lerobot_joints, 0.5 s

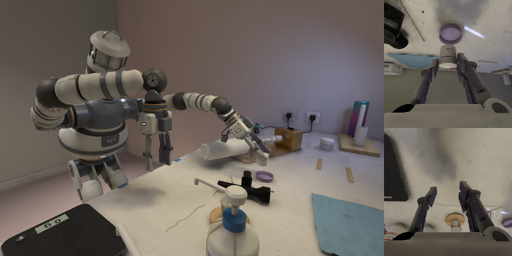R joints 138 14 78 57 -69 -96 41, 541 -108 118, 0 0 -100, -1 100 0, 50. L joints 129 9 67 35 -97 -54 48, 755 199 100, 68 17 -71, -25 97 -1, 40. Torso joints 346. Camera 915 -441 337, -58 78 -23, 80 60 1
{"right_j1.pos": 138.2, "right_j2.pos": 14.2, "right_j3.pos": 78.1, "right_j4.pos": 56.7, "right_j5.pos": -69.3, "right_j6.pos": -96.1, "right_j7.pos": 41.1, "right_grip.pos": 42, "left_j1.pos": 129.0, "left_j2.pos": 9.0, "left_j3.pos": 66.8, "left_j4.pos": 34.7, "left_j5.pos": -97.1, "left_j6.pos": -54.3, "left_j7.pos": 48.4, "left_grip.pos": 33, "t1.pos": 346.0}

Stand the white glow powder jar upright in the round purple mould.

{"right_j1.pos": 138.2, "right_j2.pos": 14.2, "right_j3.pos": 78.1, "right_j4.pos": 56.6, "right_j5.pos": -69.2, "right_j6.pos": -96.2, "right_j7.pos": 41.0, "right_grip.pos": 42, "left_j1.pos": 124.9, "left_j2.pos": 6.5, "left_j3.pos": 66.4, "left_j4.pos": 27.2, "left_j5.pos": -96.3, "left_j6.pos": -51.0, "left_j7.pos": 45.4, "left_grip.pos": 30, "t1.pos": 346.0}
